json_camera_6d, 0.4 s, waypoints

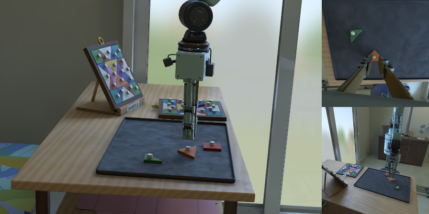R 85 69 1593, -4 97 26, 22 -24 95, 25. Camera 1293, 4 -97 -25
{"arm": {"position": [0.085, 0.069, 1.593], "rotation": [-0.975, -0.091, 0.200, 0.217, -0.243, 0.945], "gripper": 0.025}}

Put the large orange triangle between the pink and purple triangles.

{"arm": {"position": [0.083, 0.072, 1.588], "rotation": [-0.975, -0.092, 0.200, 0.216, -0.232, 0.948], "gripper": 0.025}}
